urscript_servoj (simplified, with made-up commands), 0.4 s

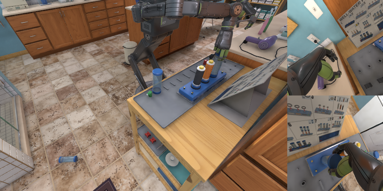R joints 104 5 -104 67 -90 93 -63, 559 -11 977, -15 26 -95, 51 -81 -30, 52, tips 15 12 124, 25 79 125, 7 81 125, -10 42 57, -22 41 51. L joints 103 71 -87 113 74 -73 43, 496 322 1047, 4 0 -100, -100 0 -4, 41, tips 15 -19 124, 23 -74 126, 6 -75 126, -10 -40 66, -22 -39 60. Torso joints 386. Base. Camera 861 -817 1379, -57 42 -70, 62 78 -3
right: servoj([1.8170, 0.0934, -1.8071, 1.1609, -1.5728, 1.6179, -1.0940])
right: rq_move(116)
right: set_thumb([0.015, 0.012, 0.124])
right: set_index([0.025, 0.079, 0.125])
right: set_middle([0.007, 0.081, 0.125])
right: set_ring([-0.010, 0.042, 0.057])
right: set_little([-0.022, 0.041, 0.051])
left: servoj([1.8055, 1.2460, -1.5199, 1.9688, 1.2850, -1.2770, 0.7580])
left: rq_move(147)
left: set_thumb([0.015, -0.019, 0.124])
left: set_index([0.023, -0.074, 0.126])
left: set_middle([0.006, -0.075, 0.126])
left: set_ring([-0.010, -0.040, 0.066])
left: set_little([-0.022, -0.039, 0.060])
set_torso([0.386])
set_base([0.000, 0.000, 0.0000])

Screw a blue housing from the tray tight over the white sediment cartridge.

right: servoj([1.8115, 0.0610, -1.8044, 1.1045, -1.5160, 1.7037, -0.8347])
right: rq_move(156)
right: set_thumb([0.017, 0.035, 0.121])
right: set_index([0.023, 0.067, 0.123])
right: set_middle([0.005, 0.067, 0.122])
right: set_ring([-0.010, 0.042, 0.056])
right: set_little([-0.021, 0.041, 0.051])
left: servoj([1.8072, 1.2478, -1.5190, 1.9741, 1.2846, -1.2794, 0.7611])
left: set_index([0.024, -0.075, 0.126])
left: set_little([-0.021, -0.039, 0.059])
set_base([0.000, 0.000, -0.0003])
